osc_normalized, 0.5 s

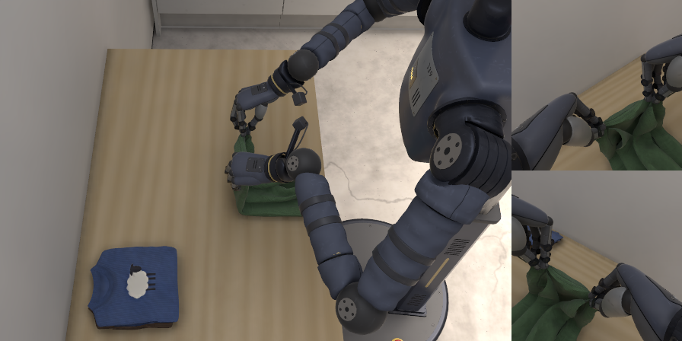R 459 -91 153, 12 27 -96, 98 14 16, 0, tips 13 41 125, 21 51 126, 3 53 127, -12 47 122, -28 49 110. L 454 38 159, 15 -26 -95, -98 6 -17, 0, tips 14 -42 125, 22 -47 125, 4 -54 127, -13 -47 122, -28 -49 110. Base. Camera 407 781 1327, 1 -54 -84, -100 -9 4

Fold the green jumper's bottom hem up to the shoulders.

[-0.264, -0.011, -0.012, 0.022, -0.080, -0.021, 1.00, 0.000, 0.000, 0.000, 0.000, 0.000, 0.000, 0.000, 0.000, 0.000, 0.000, 0.000, 0.000, 0.000, 0.000, 0.000, -0.276, -0.012, -0.012, -0.020, -0.079, 0.020, 1.00, 0.000, 0.000, 0.000, 0.000, 0.000, 0.000, 0.000, 0.000, 0.000, 0.000, 0.000, 0.000, 0.000, 0.000, 0.000, 0.000, 0.000, 0.000]
